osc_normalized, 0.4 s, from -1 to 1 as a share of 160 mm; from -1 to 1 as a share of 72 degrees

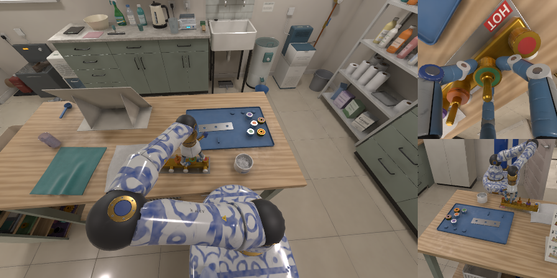R 364 200 942, 0 0 -100, -98 -20 0, 32, tips 0 -24 145, 22 9 145, -21 14 145. Base. Head -4 54. Camera 13 145 1587, 59 -4 -81, -7 -100 0

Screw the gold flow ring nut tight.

[0.003, 0.000, -0.002, -0.002, 0.000, -0.011, 0.76, 0.000, 0.000, 0.000, -0.008, 0.020, 0.002, -0.007, -0.005, 0.006, 0.000, 0.000, 0.000, 0.000, 0.000]
